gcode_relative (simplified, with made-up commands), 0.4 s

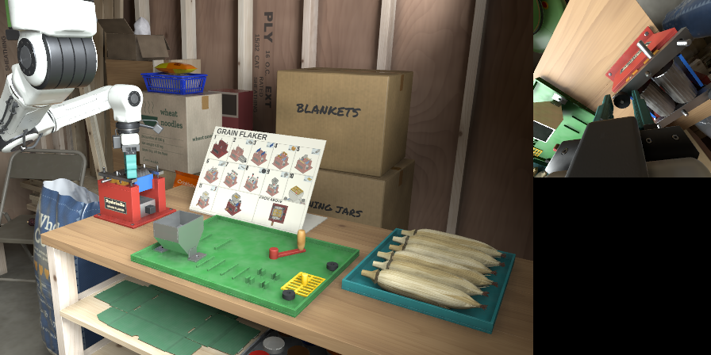R 732 270 163, -1 -1 -100, 60 80 -1, 36. Base. Camera -237 -798 544, 82 50 -27, 52 -85 2

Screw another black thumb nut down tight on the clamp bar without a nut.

G91 G1 X0.0 Y-0.2 Z-0.1 A0.5 B0.1 C1.1 S0.0
